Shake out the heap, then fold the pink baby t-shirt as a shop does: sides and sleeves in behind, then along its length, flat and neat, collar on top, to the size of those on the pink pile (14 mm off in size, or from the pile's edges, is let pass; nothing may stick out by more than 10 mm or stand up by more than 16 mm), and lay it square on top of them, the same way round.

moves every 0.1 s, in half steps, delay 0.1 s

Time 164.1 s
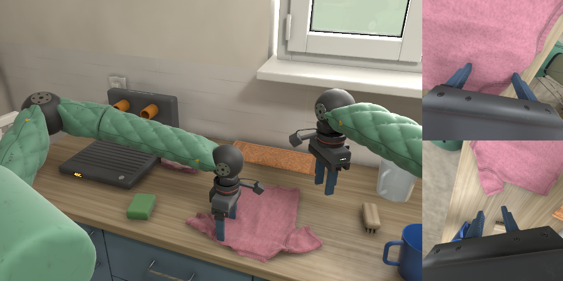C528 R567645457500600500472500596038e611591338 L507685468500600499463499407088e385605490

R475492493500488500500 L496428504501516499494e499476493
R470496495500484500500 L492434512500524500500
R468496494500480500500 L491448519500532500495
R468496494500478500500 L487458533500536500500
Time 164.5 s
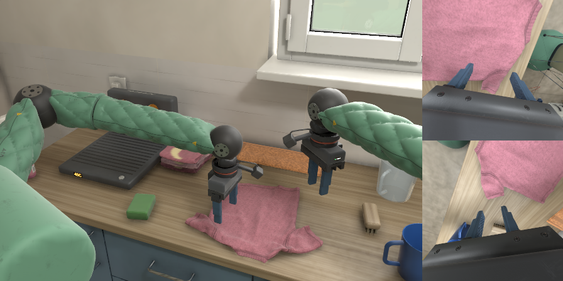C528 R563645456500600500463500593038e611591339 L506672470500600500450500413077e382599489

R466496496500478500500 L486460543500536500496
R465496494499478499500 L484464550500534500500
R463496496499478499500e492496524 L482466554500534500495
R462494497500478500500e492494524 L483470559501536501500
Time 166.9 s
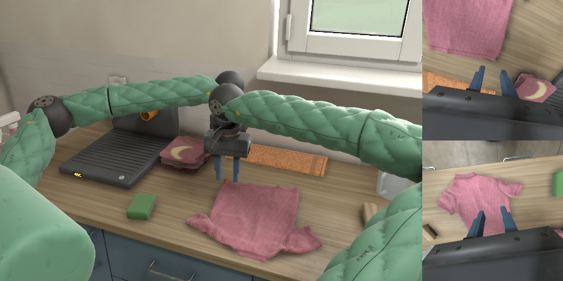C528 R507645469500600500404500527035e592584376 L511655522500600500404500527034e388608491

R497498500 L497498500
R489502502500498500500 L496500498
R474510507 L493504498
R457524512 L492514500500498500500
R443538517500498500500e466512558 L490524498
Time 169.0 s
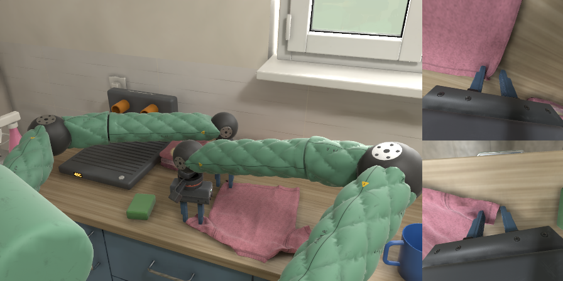C528 R483687478501600500403501523035e579600402 L507687522501600500403501523031e383623494

hold
hold
hold
R500504497501500501494 L503498497500500500493
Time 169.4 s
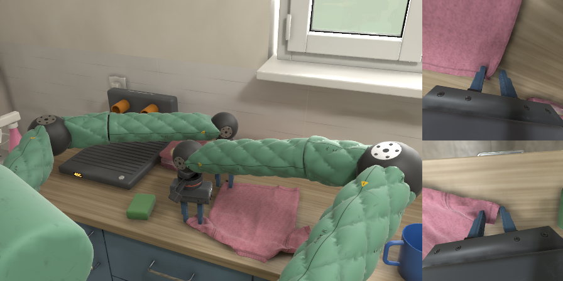C528 R483687478501600500403501523032e578599403 L507687522501600500403501523031e383623494

hold
R500504497500500503493 L504500496501500501488
L504500496
R499504499501502501494 L506498497500500500494
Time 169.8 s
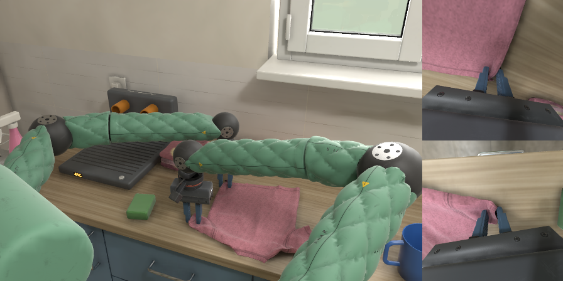C528 R483687478501600500403501523020e579600402 L508687522500600500403500523019e384623494

L506500497
R497504497500500500494 L503500497500500500496
L504498496
R499504499501500501497 L504498496500500500497
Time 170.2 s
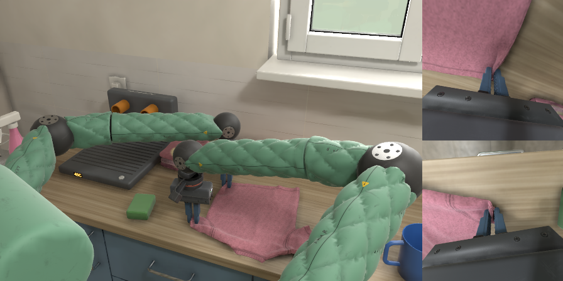C528 R483687478501600500403501523009e579599402 L509687522500600500403500523008e385623494

L504500496
R500504497 L503500497
hold
L501500499
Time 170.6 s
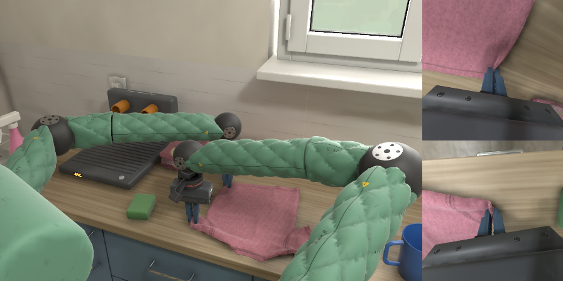C528 R483687478501600500403501523006e579600402 L510687521501600500403501523004e386623494

R500504497500500500490
L501498499
hold
hold
hold
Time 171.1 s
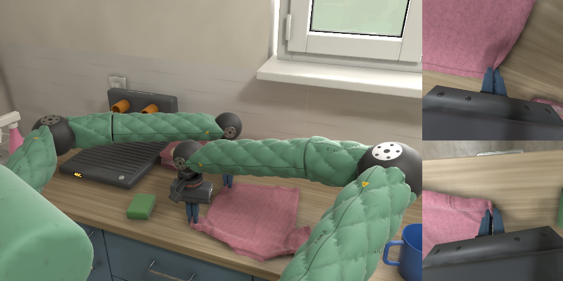C528 R483687478501600500403501523004e579600402 L510687521500600500403501523004e386623494

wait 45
R502494496500500503500 L500494497501500501500
R504482496500500506500e507504493 L501488499501500504500
R512466495502500509500 L503480497502500509500e531488496
R517454492502500509500 L506474495502500509500
R526456490502500509500 L510472493502500509500
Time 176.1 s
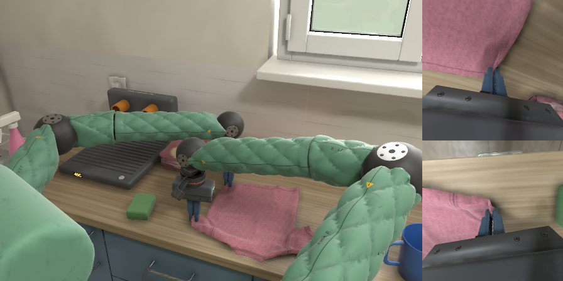C528 R484684478497600501403497523004e581598399 L510686522497600501403497523003e388621494

R533462489502500509500 L510480493502500509500
R541468489502500509500 L512484495502500509500
R541474489501500507500 L513486496502498509500
R543478488501500507500 L514488495502500509500
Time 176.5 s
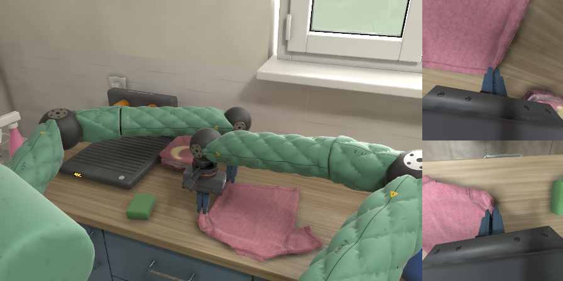C528 R491676476491600503403491523004e588598391 L512682521491600502403491523003e393618493

R543482488501500507500 L512490495501500507500
R544486486501500507500e534520463 L512490495501500507500
R544490486501500507500e531520463 L512492495503500506500
R547494486501500507500e531524463 L512494495503500506500
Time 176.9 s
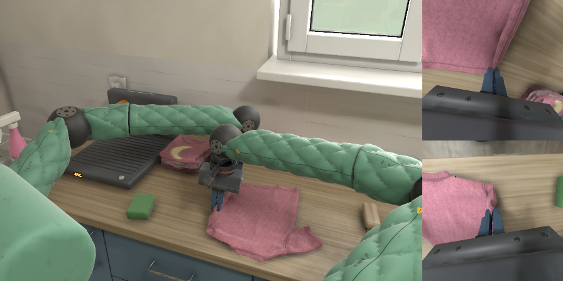C528 R501673473486599503404485523004e596601382 L516680520485599503404485523003e399616492

R546498488501500507500 L512498495501500507500
R546502488503500506500 L514498495501500507500
R544504486503500506500 L513500496504500507500
R543508488501500507500 L512500495504500507500
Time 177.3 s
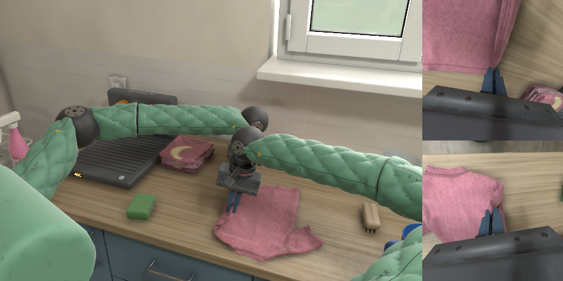C528 R511673471480598505405480523004e603605372 L519680519480598504405480523003e405615490

R543510488501500507500e524530470 L510502493501500507500
R541518489502500509500e522534471 L510506496501500507500
R539522489502500509500e522536471 L510508496502500509500
R533530491502500509500 L507510496504500510500
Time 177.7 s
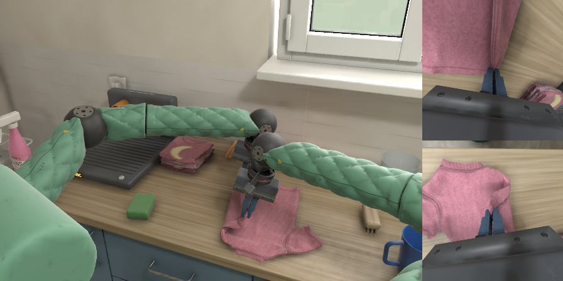C528 R521675468475597506406474522004e609610364 L522681518475597506406474523003e411615489

R526532493504500510500 L507510496504500510500
R514530495502500509500 L501510499502500509500
R507522496501500507500 L499508499501500507500
R499512499
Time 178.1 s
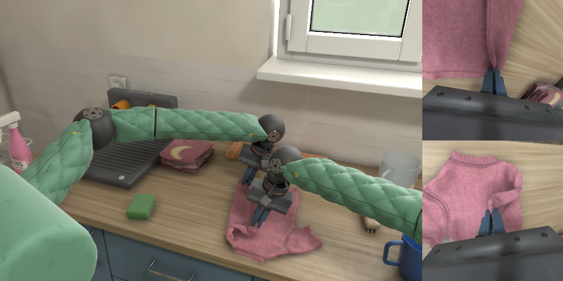C528 R527682467468595508408467522004e613617358 L524683518468594508408467522003e417615487

L499498499
hold
R499496499
hold
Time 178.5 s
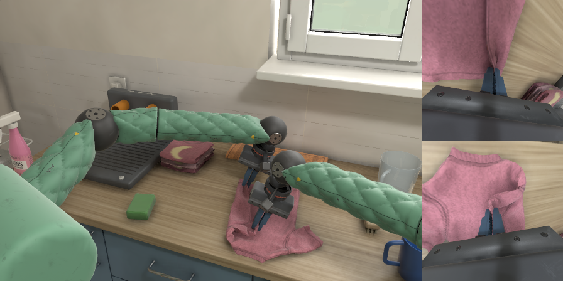C528 R527684467467594508409466522004e614619357 L524684518467594508409466522003e418615487

hold
hold
R496498498500500500510 L497498500500500500504
R496496498500500500504
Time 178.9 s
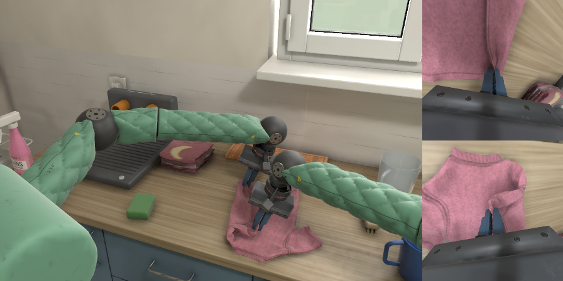C528 R528684467467594508409466522004e614619357 L524684518467594508409466522003e419616487

R497496500500500500508 L496496498500500500507
hold
hold
hold
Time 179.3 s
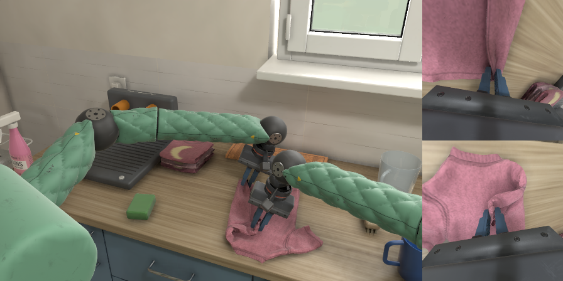C528 R527684467467594508409466522012e614619357 L524684518467594508409466522010e418615487

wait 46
R497498497501500499506 L499498499500500500506
hold
hold
R497496500
hold
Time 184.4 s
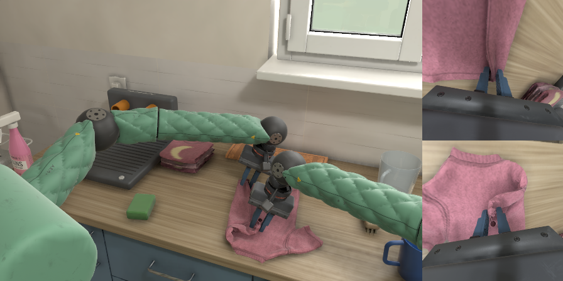C528 R527684467467594508408466521018e614619357 L524684518466594508409465522016e419616487

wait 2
R509496495 L507496496
R520496489 L519496494
R530498483e508508482 L532496490
R532496481e508506479 L534496487
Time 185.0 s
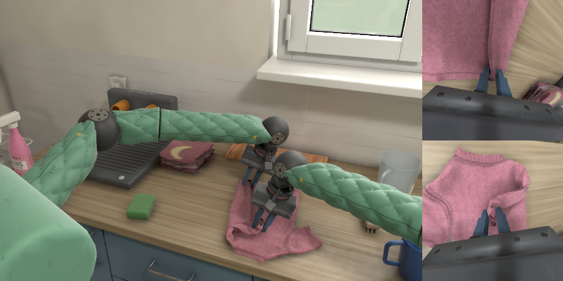C528 R530684466467594508408466521018e615619355 L526684518466594508409466522016e421616486

R527488486 L529488490
R519480491 L519478494
R510464496 L513464496500500497500
R507454496499500499500 L507454496
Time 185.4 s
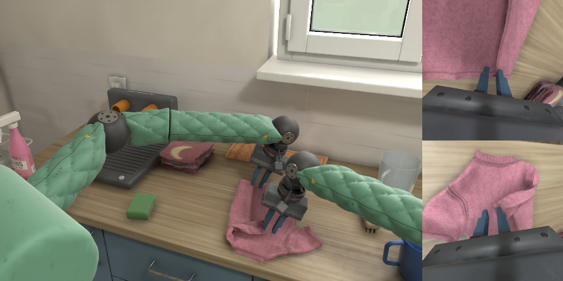C528 R536683463467594508408466521018e616619349 L533682516466594508409465522016e427616484

R503452497498500491500 L504452496499500490500
R499456496495500483500e485464525 L502456496496500484500
R492460497495500480500 L497462497495500480500
R487462495495500480500 L499462496494500479503
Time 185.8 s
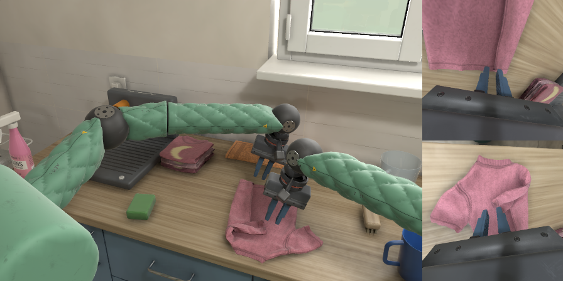C528 R537674462472596507407472522018e615614350 L534674515472596507407471522016e425612484

R482462492494500479500 L499460496494500479500
R479462492494500479500 L499462493495500480500e476500506
R472464493497500479500 L493464493495500480500
R468466492495500480500 L492464494495500480500
